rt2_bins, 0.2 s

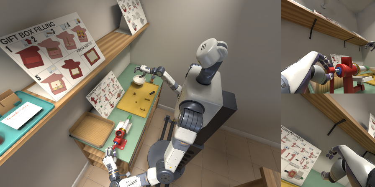R 534 -292 1137, 61 0 -79, 79 -5 61, 51, tips 15 14 124, 23 80 125, 6 80 125, -10 40 66, -21 39 60. L 458 351 939, 36 -88 -30, -64 0 -77, 17, tips 14 -31 125, 23 -62 125, 5 -62 125, -10 -43 56, -22 -42 51. Base. Camera 199 637 1891, 21 -67 -72, -93 -36 6

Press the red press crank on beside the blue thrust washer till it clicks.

0 128 128 128 128 128 128 121 128 128 128 128 128 128 128 128 128 128 128 128 128 128 128 127 126 127 130 130 123 250 128 128 128 128 128 128 128 128 128 128 128 128 128 128 128 128 128 128
